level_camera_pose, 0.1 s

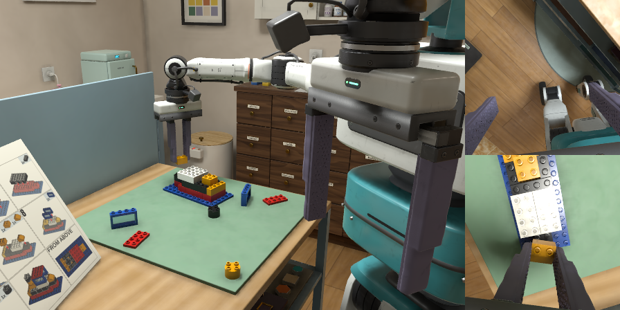R -153 407 1159, 0 100 0, -85 0 -52, 30. L 122 209 359, 0 100 0, -42 0 91, 128. Base. Camera 1354, 0 33 94, 100 0 0
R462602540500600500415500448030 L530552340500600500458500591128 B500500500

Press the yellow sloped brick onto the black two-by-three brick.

R462602539500600500424500434000
